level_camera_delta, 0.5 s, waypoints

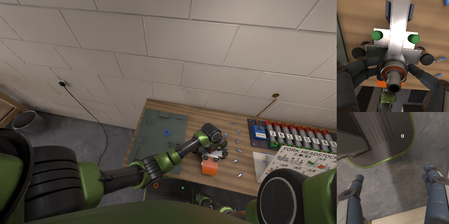R 205 1189 -86, 3 100 8, 37 -9 92, 126, tips 0 -75 146, 12 74 147, -12 74 147. L 277 806 236, 0 100 0, 98 0 -20, 52, tips 0 37 135, 12 -32 132, -12 -31 131. Base. Camera 1727, 0 84 54, 100 0 0

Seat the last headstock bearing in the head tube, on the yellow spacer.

R500500500500500500500t500500500 L500466500500500500508t500502503i500493507m500493507 B500500500
